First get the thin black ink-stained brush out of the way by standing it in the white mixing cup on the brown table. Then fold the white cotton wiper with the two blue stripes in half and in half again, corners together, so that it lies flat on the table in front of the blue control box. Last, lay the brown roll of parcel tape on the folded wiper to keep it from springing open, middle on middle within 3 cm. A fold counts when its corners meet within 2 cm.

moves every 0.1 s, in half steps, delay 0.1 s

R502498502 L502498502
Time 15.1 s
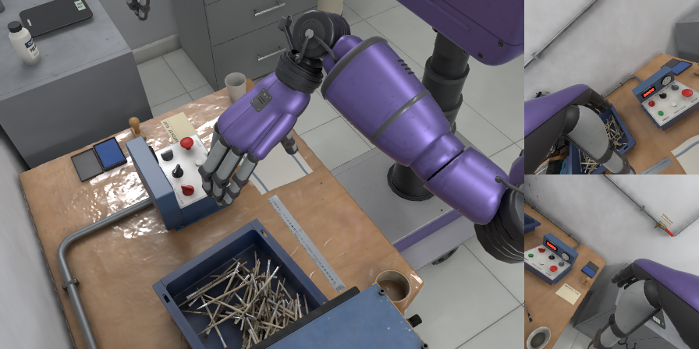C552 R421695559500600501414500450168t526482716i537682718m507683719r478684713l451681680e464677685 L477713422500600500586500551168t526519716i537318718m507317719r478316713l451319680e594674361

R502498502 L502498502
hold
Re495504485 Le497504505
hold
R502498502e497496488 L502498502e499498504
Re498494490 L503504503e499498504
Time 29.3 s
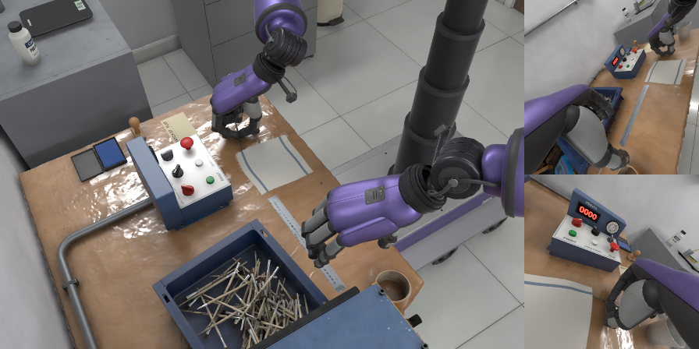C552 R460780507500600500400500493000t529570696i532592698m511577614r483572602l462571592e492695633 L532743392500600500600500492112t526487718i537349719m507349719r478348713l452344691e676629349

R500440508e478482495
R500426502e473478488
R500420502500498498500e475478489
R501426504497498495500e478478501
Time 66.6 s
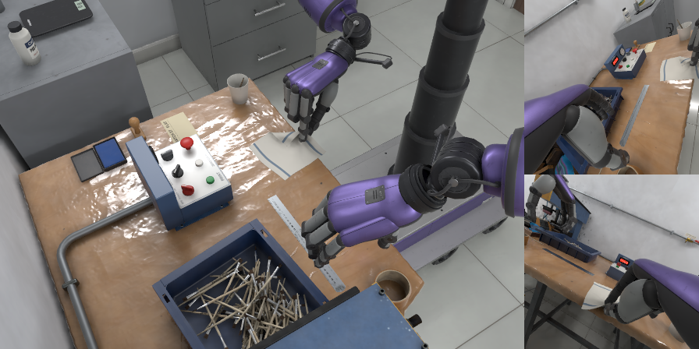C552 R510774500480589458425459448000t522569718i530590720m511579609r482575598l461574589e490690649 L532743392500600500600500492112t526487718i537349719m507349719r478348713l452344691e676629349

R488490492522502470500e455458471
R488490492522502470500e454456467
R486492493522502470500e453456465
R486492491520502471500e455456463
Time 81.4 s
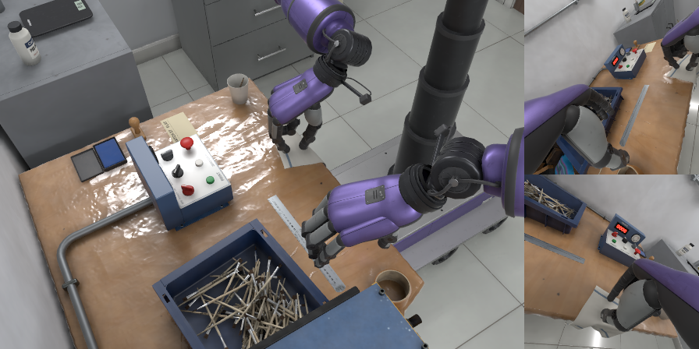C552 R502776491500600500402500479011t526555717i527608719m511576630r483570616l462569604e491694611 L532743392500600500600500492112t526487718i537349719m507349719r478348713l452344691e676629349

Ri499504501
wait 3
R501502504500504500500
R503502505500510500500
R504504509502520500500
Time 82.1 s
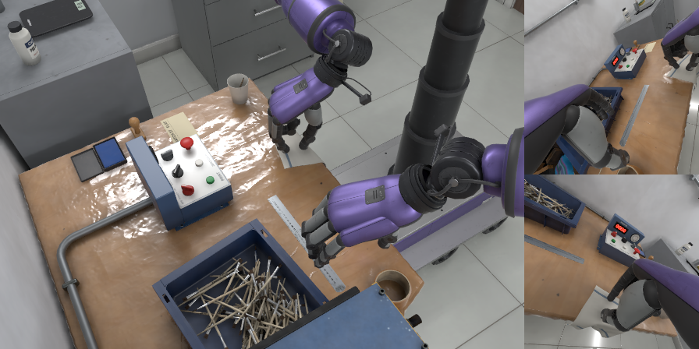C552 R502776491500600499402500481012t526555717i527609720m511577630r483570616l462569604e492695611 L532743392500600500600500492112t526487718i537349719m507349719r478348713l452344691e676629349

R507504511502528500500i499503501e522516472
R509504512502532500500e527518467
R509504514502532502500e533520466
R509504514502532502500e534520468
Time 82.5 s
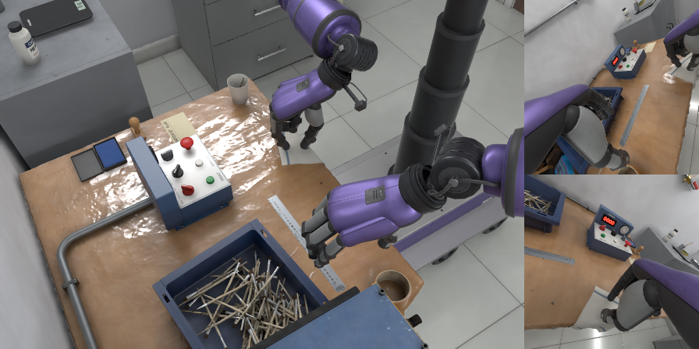C552 R503775493500600499400500501012t526555717i526610720m511577630r483570616l462569604e497699608 L532743391500600500600500492112t526487718i537349719m507349719r478348713l452344691e676629349

R509504512502530500500i499501500e530516469
R506504509504522499500
R506504507504514499500i499500499
Ri499500499
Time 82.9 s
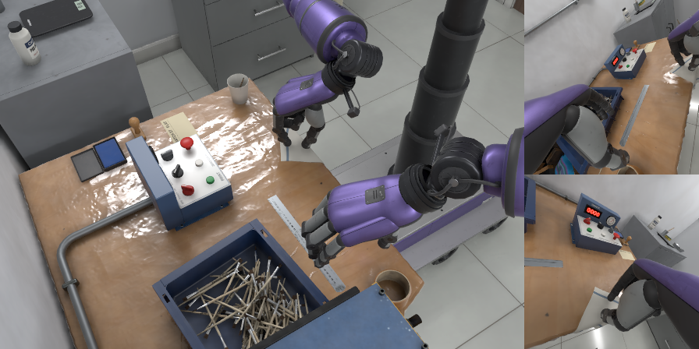C552 R504775494499600499402500520012t526555717i527610720m511577630r483570616l462569604e503703604 L532743391500600500600500492112t526487718i537349719m507349719r478348713l452344691e676629349

hold
Ri499500500
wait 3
R502502498500496500500
R496502493500490500500
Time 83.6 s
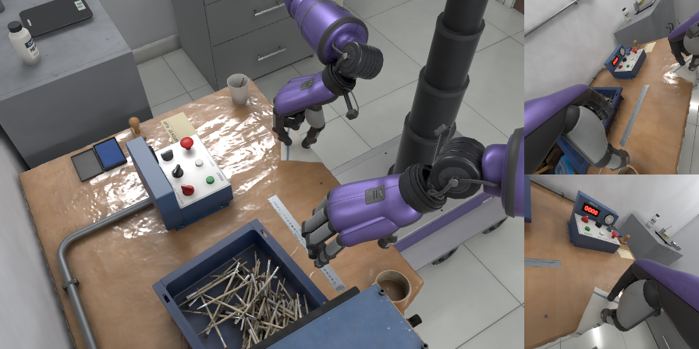C552 R504776495499600500402499522012t526555717i527609719m511577630r483570616l462569604e504703603 L532743392500600500600500492112t526487718i537349719m507349719r478348713l452344691e676629349

R493502485500484500500
R487502478500478498500t500500501
R484502473500472498500
R481502471500470500500t501500501
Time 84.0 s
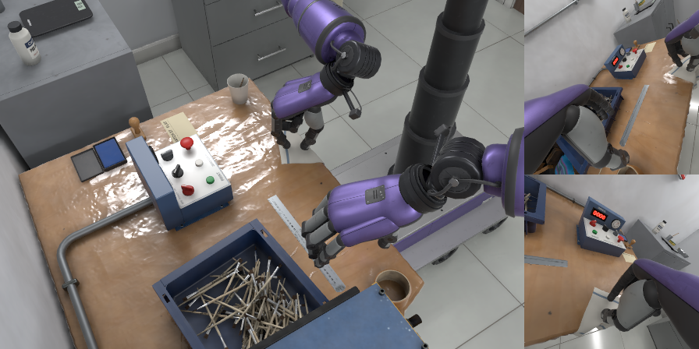C552 R503776492500600500401500511011t525555717i527609719m511577630r483570616l462569604e501701603 L532743392500600500600500492112t526487718i537349719m507349719r478348713l452344691e676629349

R482504473498470500500e462470504
R481504471496470501500t503501500e461470507
R481504471496470501500i500499500
R479504472498470500500t504502499i500499500
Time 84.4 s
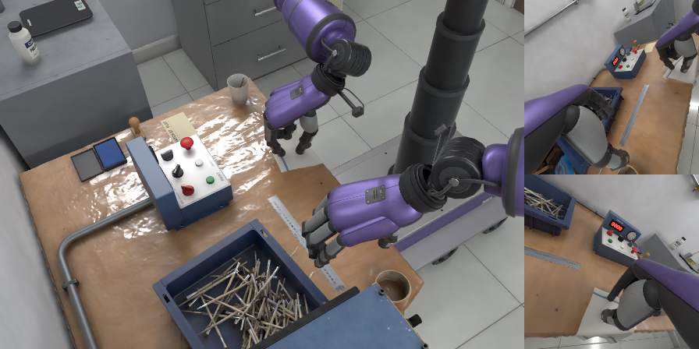C552 R499775485500600501401500488013t524554718i527609719m511577630r483570616l462569604e493695604 L532743392500600500600500492112t526487718i537349719m507349719r478348713l452344691e676629349

R482504473496472501500
R485504477496476501500t503502499i500501500
R491502486496482501500t501501500
R494502491496488501500i499504501
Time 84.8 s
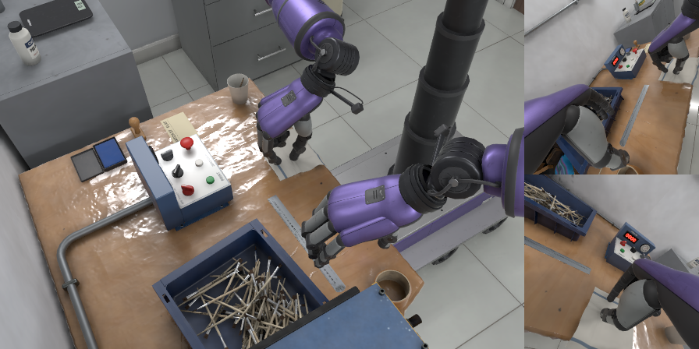C552 R495776479500600502405500467009t528556717i527606719m511576630r483570616l462569604e488690605 L532743392500600500600500492112t526487718i537349719m507349719r478348713l452344691e676629349

R499502496
Rt499500500i499504501
R500502500498500500500
hold
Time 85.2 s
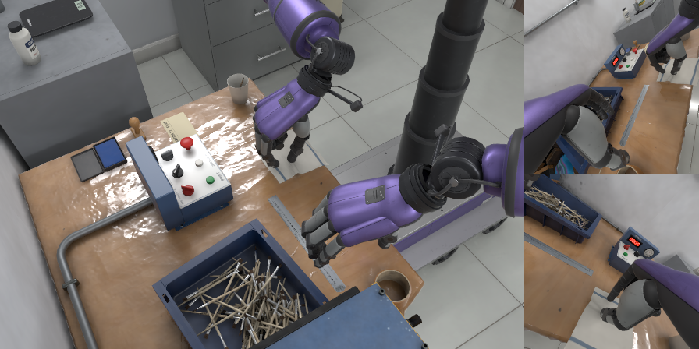C552 R494776478500600500407500462010t528556718i527607719m511576630r483570616l462569604e486689607 L532743392500600500600500492112t526487718i537349719m507349719r478348713l452344691e676629349

Rt499499500
Ri499504501
Rt499499500
R504502501500496500500e492490494
R506504501500492500500t499500500
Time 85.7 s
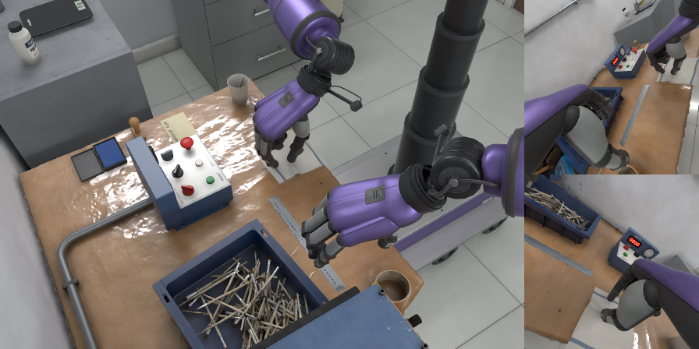C552 R493776478500600500408499462011t527555718i527608720m511577630r483570616l462569604e486689607 L532743392500600500600500492112t526487718i537349719m507349719r478348713l452344691e676629349

R508504500500486500500
R511504502502484500500
R509504502502488498500i500501500
R506504501500494498500
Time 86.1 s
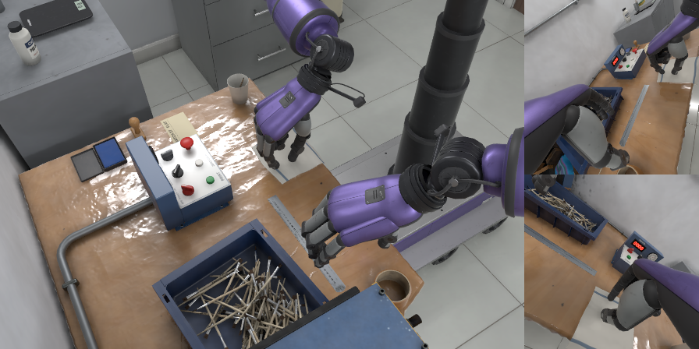C552 R495775478499600500412499453012t526556718i526611720m511577630r483570616l462569604e484687608 L532743392500600500600500492112t526487718i537349719m507349719r478348713l452344691e676629349

R502504500500500498500i500499500
R498504500500506498500
R498504500500508498500t501500500
R498504502
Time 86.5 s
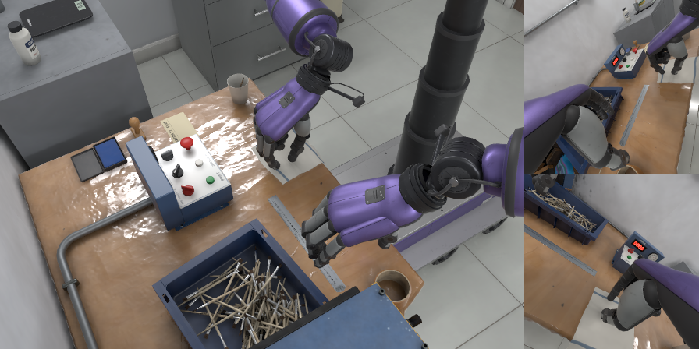C552 R494776477499600499411499455011t526555718i527609720m511576630r483570616l462569604e484687609 L532743391500600500600500492112t526487718i537349719m507349719r478348713l452344691e676629349

R498504502502502500500i500501500
R498504502502502500500
Ri499501500
hold
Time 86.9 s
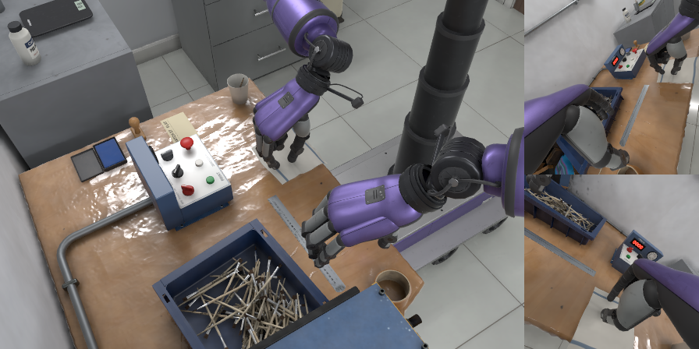C552 R494776477500600500410500456011t526555718i527608719m511576630r483570616l462569604e485687608 L532743391500600500600500492112t526487718i537349719m507349719r478348713l452344691e676629349

R501502504i499502500
R501496504
R503486505t500495500i499506500
R508472508498500502500t500487500i499514500e489490498
R516462515497498505500t500484500i499516500e489488505
R524466523492496510500i500511500e496498519
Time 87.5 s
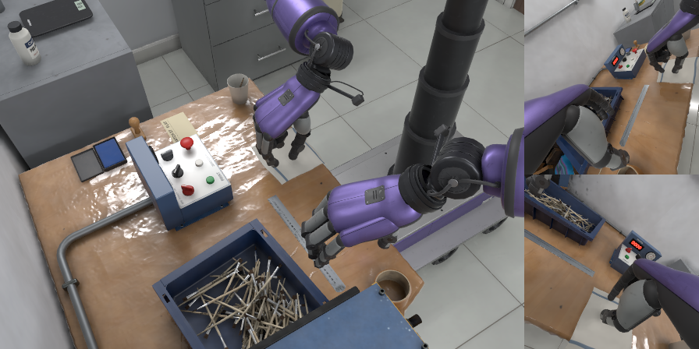C552 R494773478499600499410499457019t526550718i526614719m511577630r483570616l462569604e484687609 L532743391500600500600500492112t526487718i537349719m507349719r478348713l452344691e676629349

R531478530485496516500e504508534
R537494535481494523500e510516543
R541500536477492526500e517520547
R541506538475492526500e521522549
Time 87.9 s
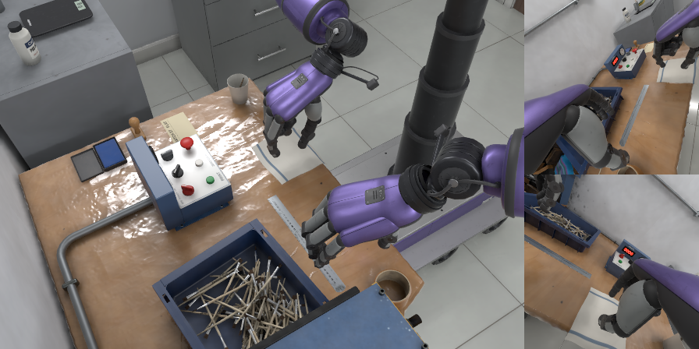C552 R499767483488599488413484454036t526539717i527625719m511576630r483570616l462569604e484688617 L532743392500600500600500492112t526487718i537349719m507349719r478348713l452344691e676629349

R541506536475494526500e522520544
R539508538475494526500e523520540
R539508536475492526500e523518538
R539510536475492526500e522518534
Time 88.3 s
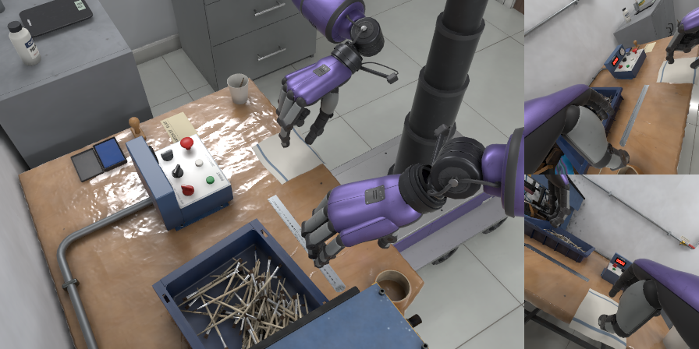C552 R506767490469590469421458456036t526539717i527625719m511576630r483570616l462569604e490694627 L532743391500600500600500492112t526487718i537349719m507349719r478348713l452344691e676629349

R537510535477492524500e522518526
R534516531478494521500e523518519
R529526528482494518500e523516509
R523542519487496513500e522516499
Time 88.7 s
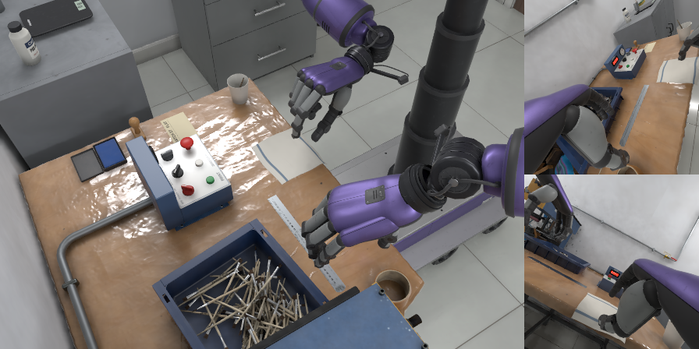C552 R512768496455575452434436461036t526539717i527625719m511576630r483570616l462569604e496698634 L532743392500600500600500492112t526487718i537349719m507349719r478348713l452344691e676629349

R510554508494498508500e520516489
R500556500e513512487
R491548496e503504487
R486530491e493496487
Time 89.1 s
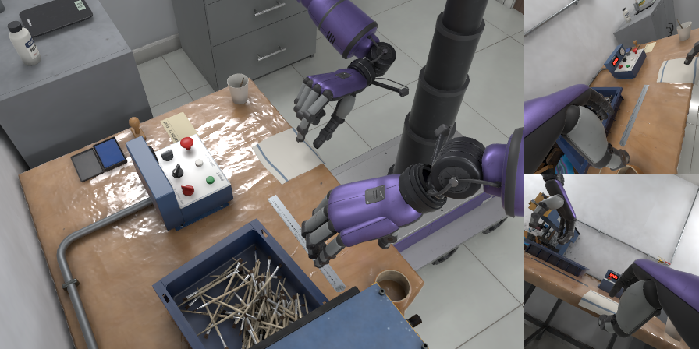C552 R514778498451567445440428465036t526539717i527625719m511576630r483570616l462569604e502703633 L532743392500600500600500492112t526487718i537349719m507349719r478348713l452344691e676629349

R481512490
R484502491
R489500496
R496498499
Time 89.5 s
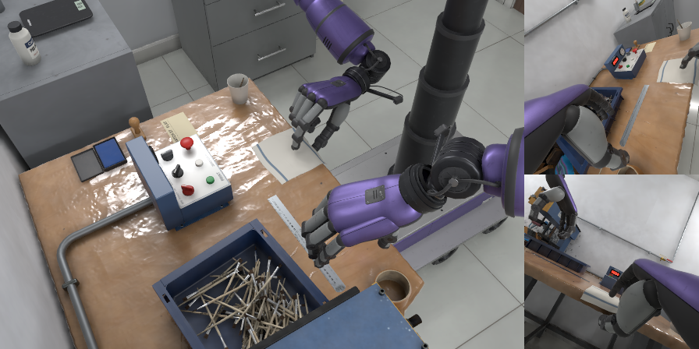C552 R510782495451568446439429465036t526539717i527625719m511576630r483570616l462569604e502703632 L532743391500600500600500492112t526487718i537349719m507349719r478348713l452344691e676629349

hold
hold
hold
R502496502t500504500i500498500r500500499
R504494501t501512498i501491498m500500496r500501496l501500497
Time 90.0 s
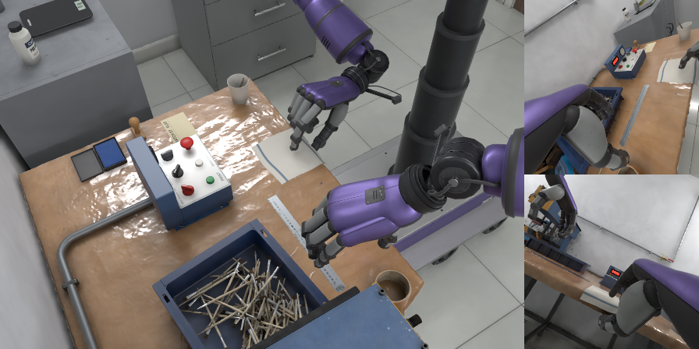C552 R510782495452569446439429464036t526539717i527625719m511576630r483570616l462569604e501702632 L532743391500600500600500492112t526487718i537349719m507349719r478348713l452344691e676629349

R504492501t500504500i500496500m499500500r499500500l501500500
R505494503t500505500i500496500m499500500r499500500l501500499
R505494503t500502500m500500499r500500499l500500498
R507494503t500505499i500495499m501500496r500501496l500500496
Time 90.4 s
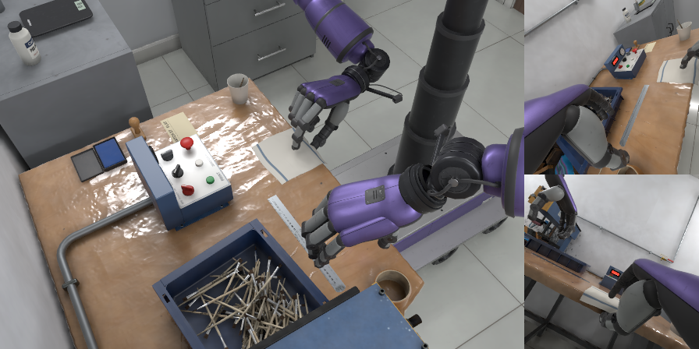C552 R510781495452569446439429464027t526545717i527620719m510576629r482570615l463569604e501702632 L532743391500600500600500492112t526487718i537349719m507349719r478348713l452344691e676629349

R507494503t501505499i500494499m501500495r500501496l500501496
R505496503t500501501i499498501m500500504r500500503l501499503
R505496503i499500501
R505494503t499500501i499498501
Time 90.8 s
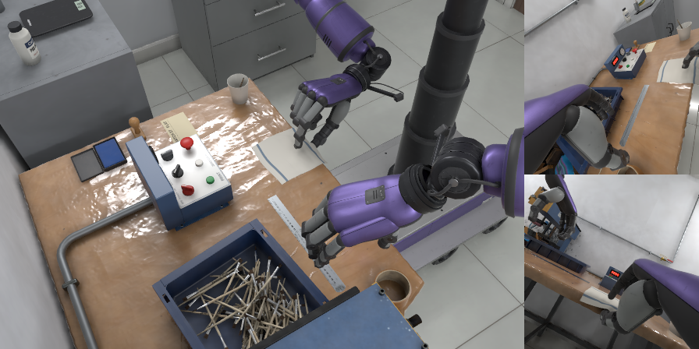C552 R511780496452569446439429464019t527551716i527616719m511576625r482571612l462569600e501702633 L532743391500600500600500492112t526487718i537349719m507349719r478348713l452344691e676629349

R507494503t500503500i500495500
Rt500504500i500495500
R505496503t500504500i500494500
R505494503t500503500i500494500
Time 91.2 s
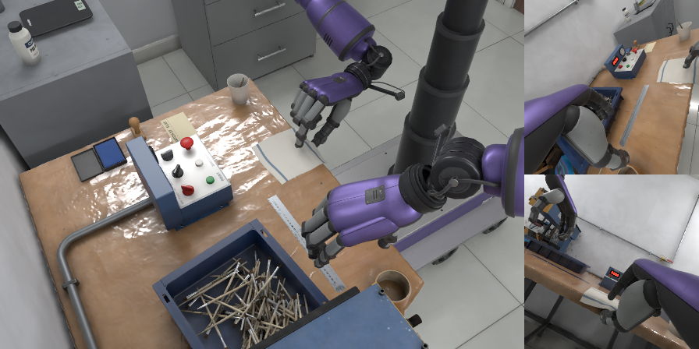C552 R512779496452569446439429464016t527552717i527613720m511576630r483571615l463568604e501702633 L532743392500600500600500492112t526487718i537349719m507349719r478348713l452344691e676629349

R505494503t499503500i500494500
R507494503t500503500i501494500
R507494503t500504500e490494492
R505496503t500504500i500495500
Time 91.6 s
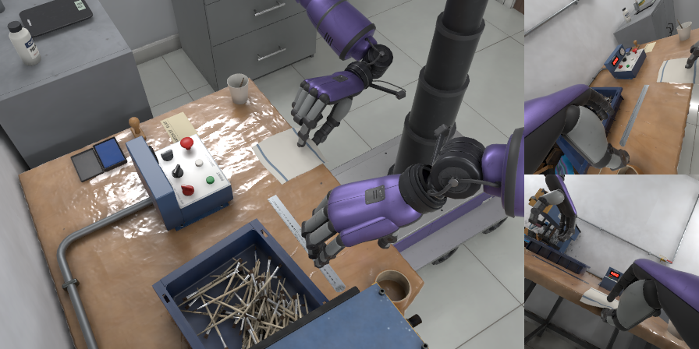C552 R513778497452569446439429464009t526556717i527606720m511576630r483571615l463568604e501702634 L532743392500600500600500492112t526487718i537349719m507349719r478348713l452344691e676629349

R505496503t500504500
R505496503t500504500i500495500
R505496503t500504500
R505500503t500504500i501493500
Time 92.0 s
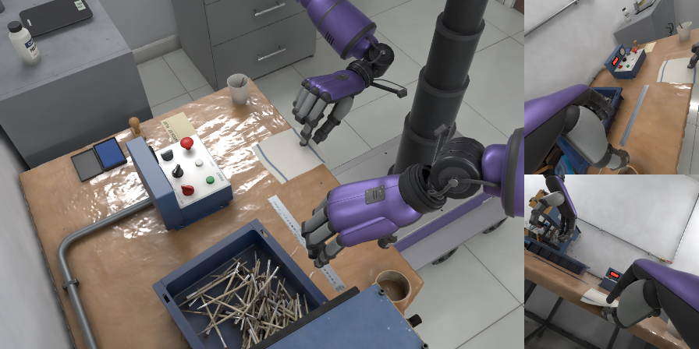C552 R513778497452569446439429464001t527561717i528600720m511576630r483571615l463568604e501702634 L532743392500600500600500492112t526487718i537349719m507349719r478348713l452344691e676629349

R505504503t500504500i501493500
R505504503t500504500i501493499
Rt499504500i501493499
Rt500504500
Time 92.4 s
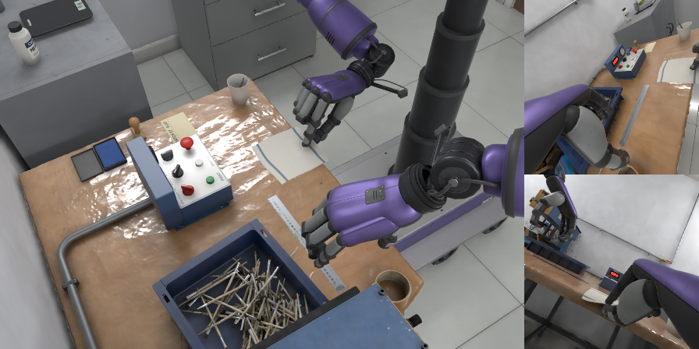C552 R514778498451569446439429464000t527566718i529593720m511576630r483571615l463568604e502703634 L532743392500600500600500492112t526487718i537349719m507349719r478348713l452344691e676629349

Rt500505500
Rt499504499i500498499
Rt501516495i503483495m500500497r500500498l500501498
Rt503529489i506469488m500499494r500500495l501501496
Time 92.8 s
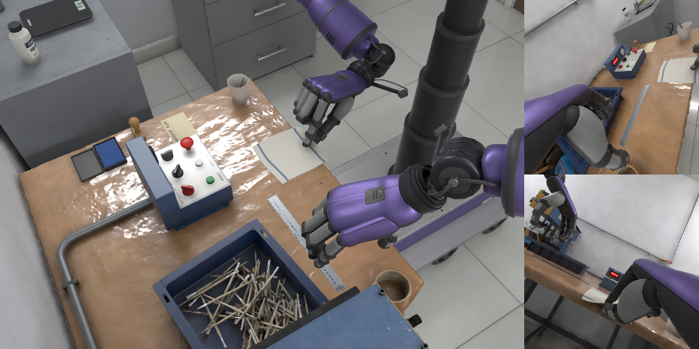C552 R514778498451569446439429464000t526567719i529593720m511576630r483571615l463568604e502703634 L532743391500600500600500492112t526487718i537349719m507349719r478348713l452344691e676629349

Rt504538484i508460482r500500495l501501495
Rm500500494r500500495l501501496
Rm500500494r500501495l501501496
R502500502m500500494r500501495l501501496
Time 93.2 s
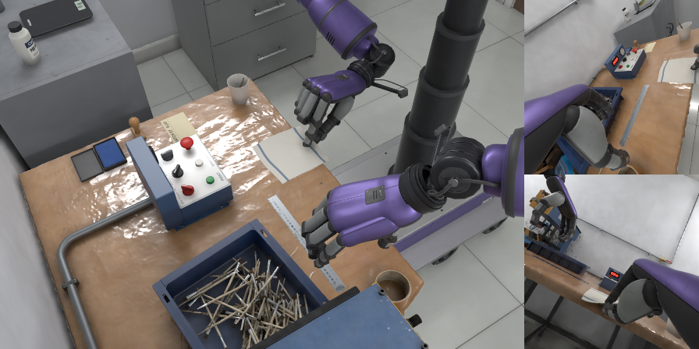C552 R514778498452569446439429464000t527568718i529591720m511575623r483571610l463569599e502703634 L532743391500600500600500492112t526487718i537349719m507349719r478348713l452344691e676629349

Rm500500495r500501495l501501496
R502498502500500498500m500500495r500501495l500501496
R500496500501500496500m500500495r499501495l500501496
R498494498506500490500m500501495r499501495l500501496
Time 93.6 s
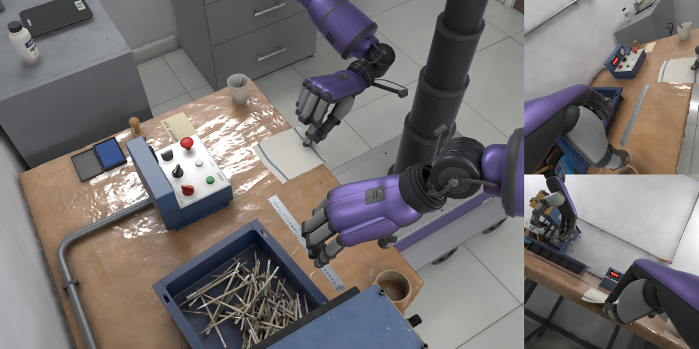C552 R514778498452569446439430464000t527568718i529591720m511576616r483571604l463571594e502703634 L532743392500600500600500492112t526487718i537349719m507349719r478348713l452344691e676629349

R495492497511500483500r499502497l500501497
R493488495514500478500m500502498r500502498l500502498e462470506
R491486496515500474500m500502498r500503498e454464506
R490484494518498469500e452460507
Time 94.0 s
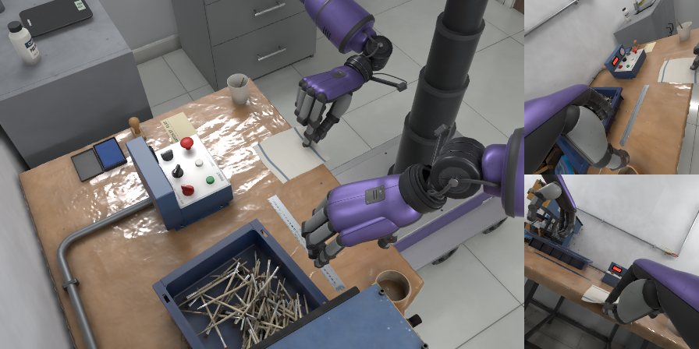C552 R514778497460578451431440460000t527568718i529591720m511577611r482573599l462573589e498699636 L532743392500600500600500492112t526487718i537349719m507349719r478348713l452344691e676629349

R488482494518500469500r499502499e452458505
R488482494518500469500e453458500
R488486494518500469500e454458496
R488488492518498469500e453456492
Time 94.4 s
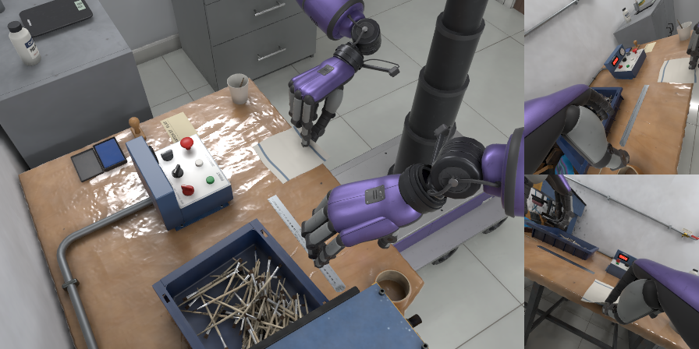C552 R512776497480591463419463454000t527569718i529591720m511579610r482575598l461574589e489692637 L532743392500600500600500492112t526487718i537349719m507349719r478348713l452344691e676629349

R488488492518498469500e454454488
R486488493520500469500e455454483
R484490493520500469500e456452479
R484492491518500469500e458452477
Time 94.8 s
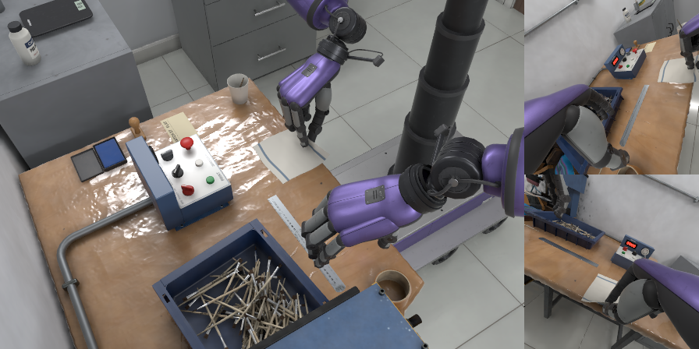C552 R511774496503597476414490450000t527569717i529592720m511579610r482575598l461574589e481684636 L532743391500600500600500492112t526487718i537349719m507349719r478348713l452344691e676629349

R484494491518500469500e459452474
R484494493518498469500
R482494492518498469500
R480496492520500469500
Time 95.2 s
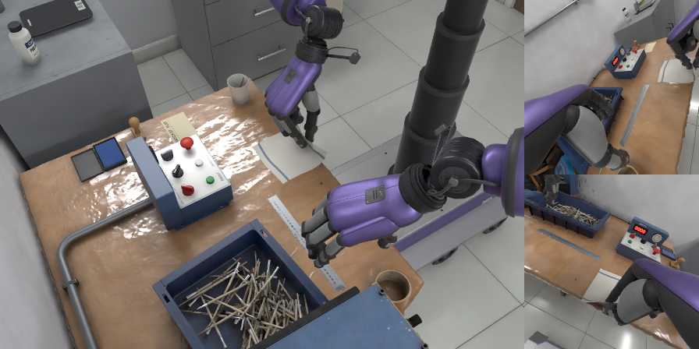C552 R510774495527596489415518450000t527570717i529592720m511579610r482575598l461574589e473674631 L532743391500600500600500492112t526487718i537349719m507349719r478348713l452344691e676629349

R479498490518500471500
R481500490518500471500
R481502490518502471500e485476450
R479502490518502471500e488482445
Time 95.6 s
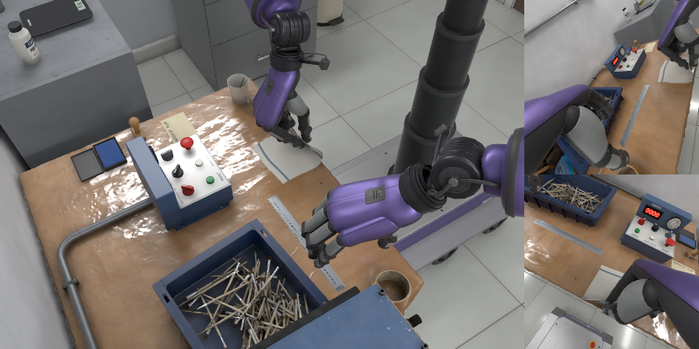C552 R507773493549587503423545454000t527570717i529593721m511579610r482575598l461574589e468668625 L532743391500600500600500492112t526487718i537349719m507349719r478348713l452344691e676629349

R477502491517500474500e496490446
R479504488513500477500i508459482e502498446
R477502487511502483500
R474500485506502490500
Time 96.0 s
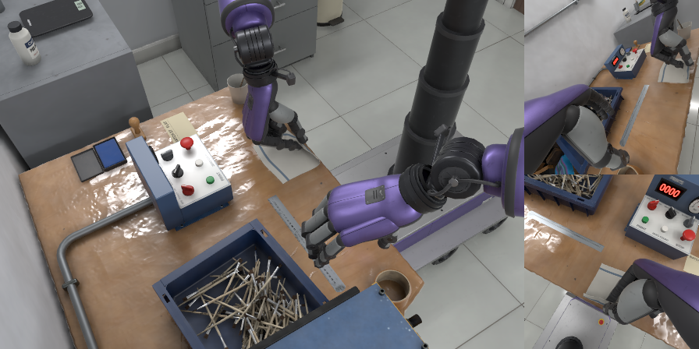C552 R504773491567573513436566461000t527571717i529593721m511579610r482575598l461574589e466665615 L532743391500600500600500492112t526487718i537349719m507349719r478348713l452344691e676629349

R469498482
R471498482
R476496485498502509500
R481496490496502511500
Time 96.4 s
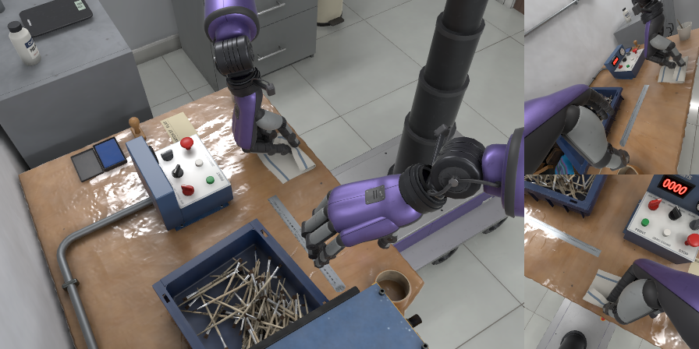C552 R498772487572568516440571464000t527571717i528593721m511579610r482575598l461574589e467664609 L532743392500600500600500492112t526487718i537349719m507349719r478348713l452344691e676629349

R488498492496500509500
R493500497497500507500
hold
R502498500
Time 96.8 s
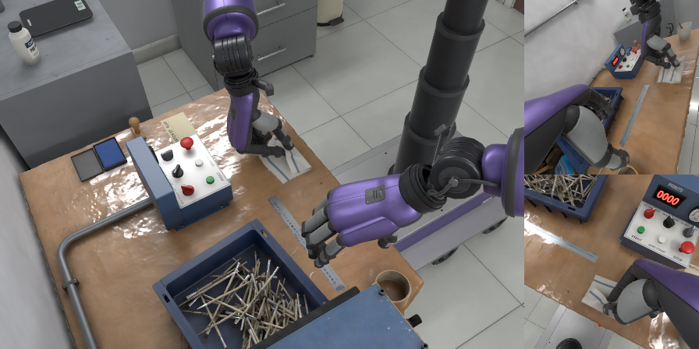C552 R494772485568572514436567463000t527571717i529593721m511579610r482575598l461574589e466663609 L532743392500600500600500492112t526487718i537349719m507349719r478348713l452344691e676629349

hold
hold
hold
hold
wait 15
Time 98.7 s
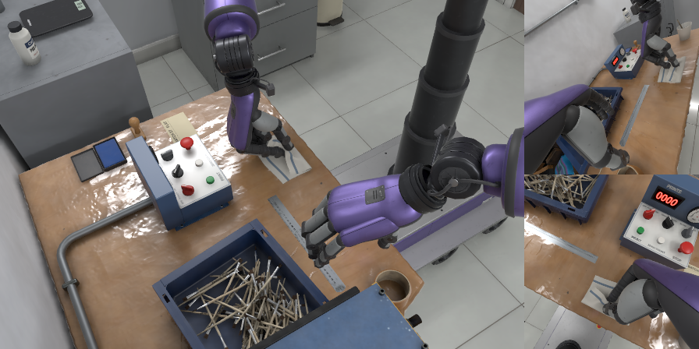C552 R494772485567573514436567463000t527571717i529593721m511579610r482575598l461574589e466663609 L532743392500600500600500492112t526487718i537349719m507349719r478348713l452344691e676629349

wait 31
R500498500497500503500
R495498497495498505500
R493496495494498510500
R490494492493496514500e498494490
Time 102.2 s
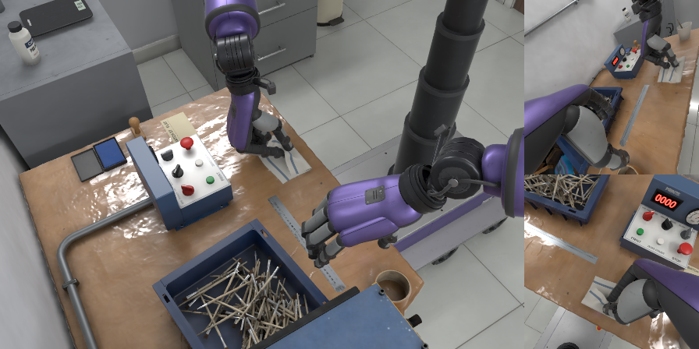C552 R494772485566574513435565461000t527571717i529593721m511579610r482575598l461574589e466663610 L532743392500600500600500492112t526487718i537349719m507349719r478348713l452344691e676629349

R490494494488496521500e496494501
R493494495485498524500e498498511
R502496500483498526500
R507496503482498529500
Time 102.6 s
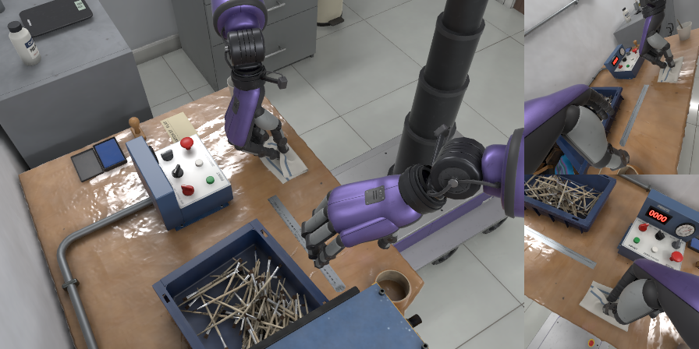C552 R490772482554584508427552455000t527570717i529593721m511579610r482575598l461574589e465662613 L532743391500600500600500492112t526487718i537349719m507349719r478348713l452344691e676629349

R512498506480498529500
R513500505480500529500
R512502508482500529500
R514502509481498527500e517528521
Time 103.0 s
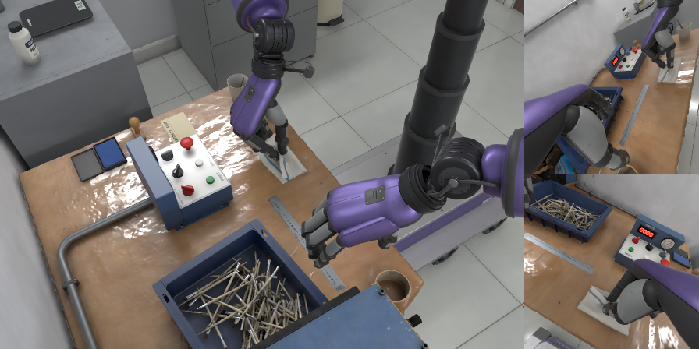C552 R490772482534594495419526448000t527570717i529592720m511579609r482575598l461574589e467665622 L532743392500600500600500492112t526487718i537349719m507349719r478348713l452344691e676629349

R512502508481498527500e517528523
R512504508481498527500e523534519
R514504507485500524500e524534515
R512504506486500522500e523530511
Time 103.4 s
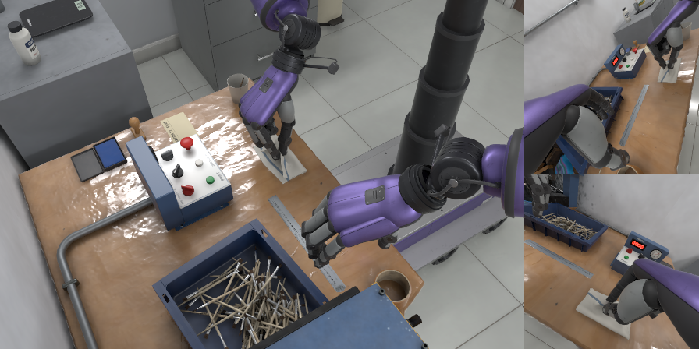C552 R490772482513597482416501445000t527569717i529592720m511579609r482575598l461574589e471672628 L532743392500600500600500492112t526487718i537349719m507349719r478348713l452344691e676629349

R507504505489500515500
R505504505494500510500
hold
hold
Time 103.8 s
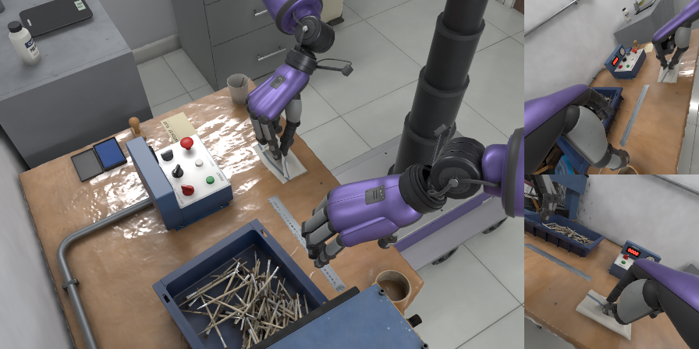C552 R491772482501596474417486446000t527569717i529592720m511579609r482575598l461574589e475678632 L532743392500600500600500492112t526487718i537349719m507349719r478348713l452344691e676629349

hold
hold
hold
hold
hold
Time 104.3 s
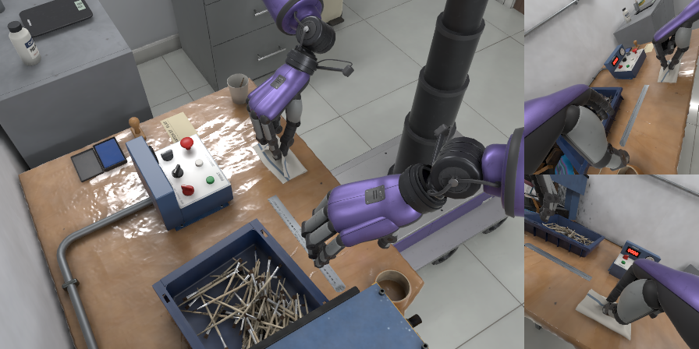C552 R491772482501597474417486446000t527569717i529592720m511579609r482575598l461574589e475678632 L532743392500600500600500492112t526487718i537349719m507349719r478348713l452344691e676629349

R500500502
hold
hold
hold
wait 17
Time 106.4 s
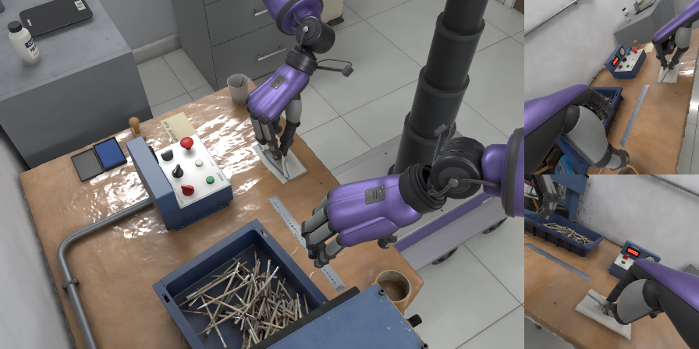C552 R491773483501597474417486446000t527569717i529591720m511579609r482575598l461574589e475678632 L532743392500600500600500492112t526487718i537349719m507349719r478348713l452344691e676629349

hold
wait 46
R502502502
R502506502
R500510500
